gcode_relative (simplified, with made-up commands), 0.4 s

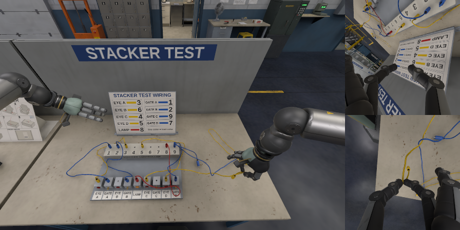R 368 -310 213, -1 1 -100, 95 33 0, 0, tips 0 -8 146, 23 78 145, 0 9 147, -23 88 141. L 615 364 314, 22 -72 -65, 61 62 -49, 23, tips 0 21 145, 23 -102 129, 0 -19 147, -23 -99 133. Base. Head 0 45. Camera 137 1 790, 70 0 -71, 0 -100 0

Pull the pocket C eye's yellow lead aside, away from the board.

T2 G91 G1 X0.0 Y0.0 Z0.0 A0.0 B0.0 C0.0 S22.9
